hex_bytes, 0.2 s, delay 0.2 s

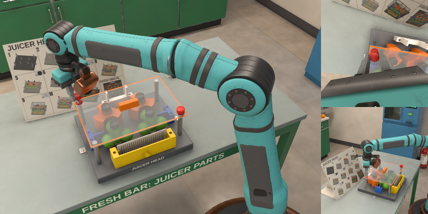R -297 711 826, 0 100 0, 67 0 74, 26. Base. Camera 884, -1 68 73, 100 1 0

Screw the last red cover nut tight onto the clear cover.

7FE7F783580D80B800E63800800800
